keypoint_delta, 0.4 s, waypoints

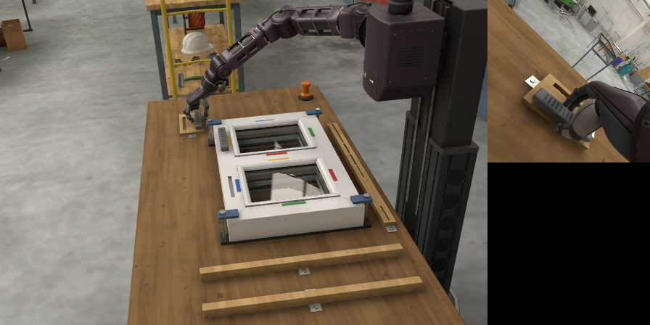R -205 809 1648, 0 100 0, -99 0 -12, 31, tips 12 18 104, 20 60 105, 5 61 105, -9 34 55, -18 33 50. Base. Camera 1675, -3 52 85, 100 5 0

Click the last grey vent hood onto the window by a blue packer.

R500500500477500497523500503t500506501i500492501m500491500r500500500l500500500 B500500500
